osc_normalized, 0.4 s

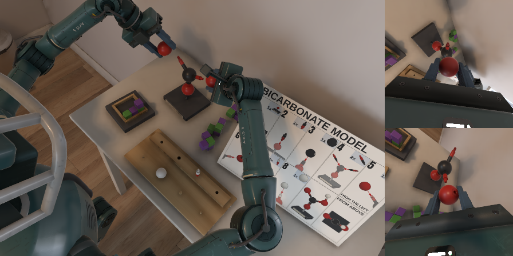R 621 21 200, 32 69 -65, 67 32 67, 40. L 578 178 242, 46 -47 -75, 53 -53 66, 42. Base. Camera 133 -298 839, 43 32 -85, 69 -72 7

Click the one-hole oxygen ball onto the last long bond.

[0.000, 0.000, 0.000, 0.000, 0.000, 0.000, 0.45, 0.055, 0.030, -0.119, -0.057, 0.058, 0.109, 0.42, 0.000, 0.000, 0.000]
